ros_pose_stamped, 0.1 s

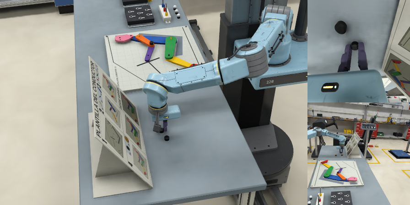R 366 -551 15, 1 -1 -100, 0 -100 1, 17. Base. Camera 1469 -710 1061, -76 10 -64, 17 98 -5
pose: {position: {x: 0.3658, y: -0.5507, z: 0.0154}, orientation: {x: 1.000, y: 0.000, z: 0.007, w: 0.003}}
gripper: {position: 0.0170}
base: {forward: 0.0000, left: 0.0000, turn_left: 0.000}

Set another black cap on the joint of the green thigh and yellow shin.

pose: {position: {x: 0.3658, y: -0.5506, z: 0.0264}, orientation: {x: 1.000, y: 0.000, z: 0.007, w: 0.003}}
gripper: {position: 0.0000}
base: {forward: -0.0002, left: 0.0000, turn_left: 0.000}
